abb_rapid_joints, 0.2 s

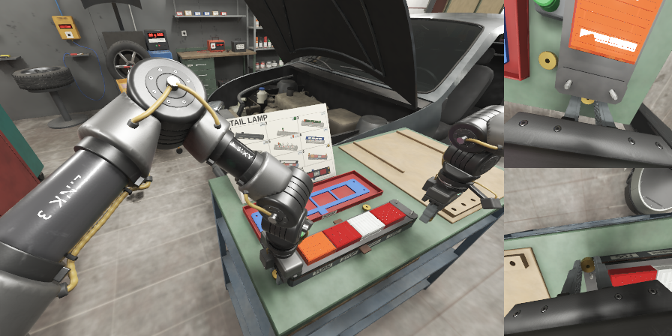R joints 106 38 -122 63 -76 21 78, 614 -450 77, 0 -1 -100, -60 80 0, 23. L joints 111 -10 -124 105 -49 11 -35, 422 -20 19, 0 0 -100, -85 -53 0, 23. Torso joints 764. Base. Camera 138 10 555, 80 10 -59, 12 -99 0
T_ROB_R: MoveAbsJ [106.1,37.7,-122.4,63.2,-75.8,21.1,77.5], vmax, fine, tool0;
T_ROB_R: g_MoveTo 22.7;
T_ROB_L: MoveAbsJ [111.2,-9.7,-123.7,105.3,-49.2,11.1,-35.4], vmax, fine, tool0;
T_ROB_L: g_MoveTo 22.7;
Set_torso [763.8];
Set_base [0.0,0.0,0.0];

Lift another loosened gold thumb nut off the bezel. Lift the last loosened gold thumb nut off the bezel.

T_ROB_R: MoveAbsJ [100.7,38.4,-121.2,62.7,-71.6,18.7,83.1], vmax, fine, tool0;
T_ROB_R: g_MoveTo 0.0;
T_ROB_L: MoveAbsJ [110.7,-9.5,-124.0,105.3,-49.0,10.5,-35.6], vmax, fine, tool0;
T_ROB_L: g_MoveTo 0.0;
Set_base [-0.1,0.0,0.0];
